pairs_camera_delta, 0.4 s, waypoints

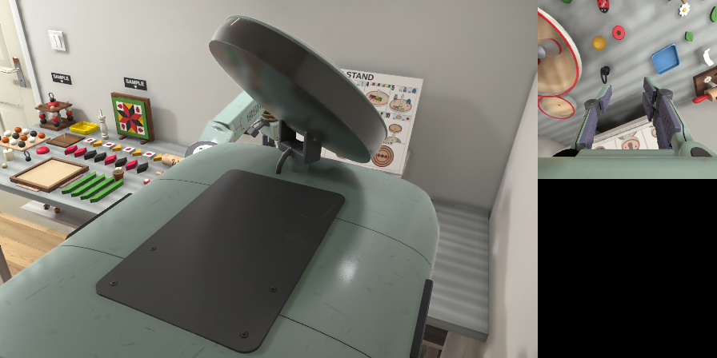R 22 -64 1353, 8 80 59, -58 -45 68, 50. Base. Camera 816, 1 -87 -49

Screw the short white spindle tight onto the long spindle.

position x=+0 y=+0 z=+0 | base forward=+3 left=+14 turn_left=+0.0
